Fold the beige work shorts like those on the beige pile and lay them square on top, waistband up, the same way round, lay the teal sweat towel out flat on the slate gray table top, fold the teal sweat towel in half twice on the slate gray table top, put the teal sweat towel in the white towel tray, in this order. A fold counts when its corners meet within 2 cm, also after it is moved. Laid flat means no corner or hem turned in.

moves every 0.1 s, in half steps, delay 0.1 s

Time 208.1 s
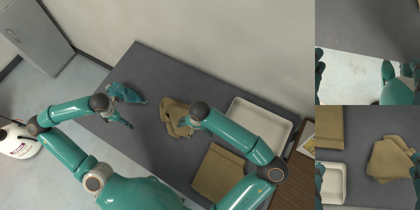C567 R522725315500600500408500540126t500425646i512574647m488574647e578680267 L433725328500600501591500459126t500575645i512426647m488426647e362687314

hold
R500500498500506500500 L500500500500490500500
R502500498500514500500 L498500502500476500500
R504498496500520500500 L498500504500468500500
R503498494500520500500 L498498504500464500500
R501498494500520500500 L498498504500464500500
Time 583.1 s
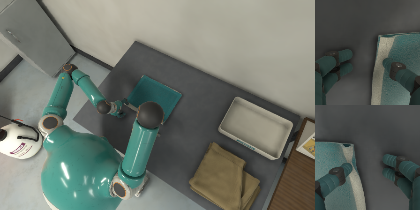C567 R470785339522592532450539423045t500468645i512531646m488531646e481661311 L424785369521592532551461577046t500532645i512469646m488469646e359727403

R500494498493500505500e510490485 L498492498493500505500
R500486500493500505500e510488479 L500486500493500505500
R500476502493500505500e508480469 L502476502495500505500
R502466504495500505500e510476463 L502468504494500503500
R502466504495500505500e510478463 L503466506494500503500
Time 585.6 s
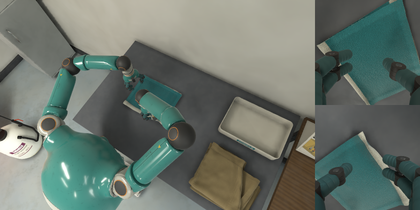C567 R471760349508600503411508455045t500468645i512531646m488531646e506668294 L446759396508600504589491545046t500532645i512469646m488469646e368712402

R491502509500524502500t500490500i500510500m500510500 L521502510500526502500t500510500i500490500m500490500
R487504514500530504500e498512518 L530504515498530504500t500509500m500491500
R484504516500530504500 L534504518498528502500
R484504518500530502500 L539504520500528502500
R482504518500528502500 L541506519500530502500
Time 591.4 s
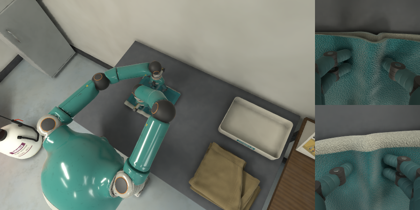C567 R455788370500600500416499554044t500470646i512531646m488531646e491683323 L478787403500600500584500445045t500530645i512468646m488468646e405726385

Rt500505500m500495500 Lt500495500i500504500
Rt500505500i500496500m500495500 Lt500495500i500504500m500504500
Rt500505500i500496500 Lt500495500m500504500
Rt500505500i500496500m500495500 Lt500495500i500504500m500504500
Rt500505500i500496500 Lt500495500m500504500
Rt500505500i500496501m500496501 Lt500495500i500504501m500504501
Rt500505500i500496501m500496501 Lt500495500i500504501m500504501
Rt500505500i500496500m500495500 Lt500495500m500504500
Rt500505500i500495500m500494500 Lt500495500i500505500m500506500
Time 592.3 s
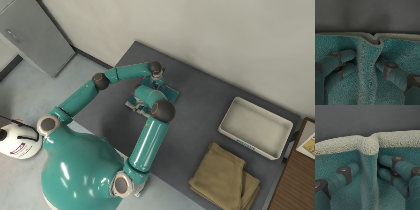C567 R455787370500600500416499554026t500480646i512524647m488523647e491683323 L478787403500600500584500445029t500520646i512474647m488474647e405725385

Rt500506500i500495500m500494500 Lt500495500i500505500
Rt500506500i500495500m500494500 Lt500495500i500505500m500505500
Rt500506500i500495500m500494500 Lt500495500i500505500m500505500
Rt500506499i500495500m500494499 Lt500494500i500505500m500505500
Rt500506499m500494499 Lt500494499m500505500
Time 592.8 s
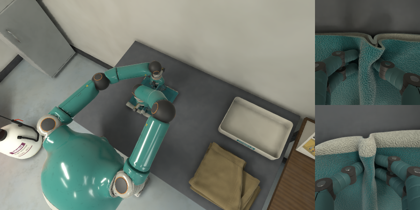C567 R455787370500600501416500554015t500486646i512518646m488517647e491683323 L478787403500600500584500445020t500515646i512478646m488479647e405725385

Rt500504499i500495500m500494499 Lt500494499i500504500m500505500
Rt500501500i500495500m500494500 Lt500499499i500504500m500505500
Ri500495500m500499500 Li500505500m500506500
Ri500494499
Ri500494499 Li500505500m500506499
Ri500497499 Li500505500m500501499
Rt500513494i500491496m500490496 Lt500499500i500505500
Rt500524487i500482492m500481492 Lt500498499i500501499m500502499
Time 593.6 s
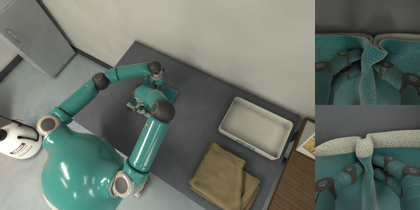C567 R455787370500600501416500555010t500487646i512514647m488515647e491683323 L478787403500600500584500445013t500514646i512484647m488484647e405725385

Rt500532480i500475488m500474488 Lt500487495i500509497m500511497
Ri500477489 Lt500476487i500518492m500519492
Rt500529482m500477489 Lt500469482i500524489m500525489
hold
Lt500473483
Lt500473483
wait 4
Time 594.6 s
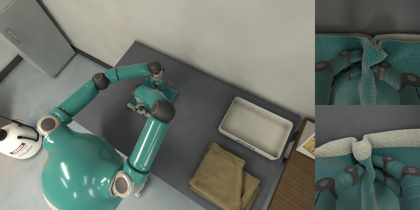C567 R455788370500600500416500554005t500490645i512511646m488513646e491683323 L478787403500600500584500445006t500510644i512487645m488487645e405726385

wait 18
R500498498 L500500502
R500488498e494488497 L500490502500502500500
R500480498 L500480500
R500472498500502500500 L500472500
R500466500 L500466500
R500466498 L500466500
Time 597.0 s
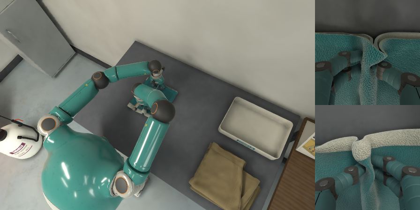C567 R456782370500600500417500555004t500490645i512511646m488512646e491679320 L478782403500600500583500445006t500510644i512487645m488487645e404723386

R498464498 L500464500500502500500
R498462500 L498462500
R500460498498498500500e498478486 L496460500500496500500
R499458494500494500500 L496458498500492500500
R499454492500490500500 L494454497500490500500
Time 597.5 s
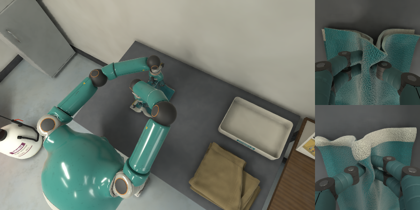C567 R456772370500600500416500554004t500490645i512511646m488512646e491674316 L477772403500600500584500446006t500510644i512487645m488487645e404717387

R501452488498490500500 L490452497500490500500
R501452488500490500500 L490450497500490500500
R500454486500490500500 L487454495498490500500
R500462484498490500500 L485462494498490500500
R500470484498488500500e518500484 L483470494500488500500
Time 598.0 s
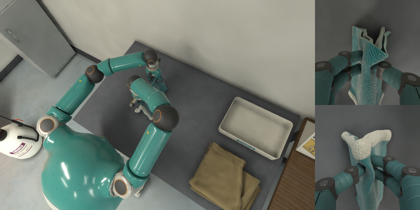C567 R456760367500600500411500547004t500490645i512511646m488512646e494670311 L475760401500600500588500453006t500510644i512487645m488487645e401711388

R502480484500482500500e520504486 L483480494500482500500
R504486483500476500500 L481484494500476500500
R506488481500474500500 L477488491500474500500
R506488479500474500500 L473490489500472502500
R506488479500474498500 L471490489500472502500
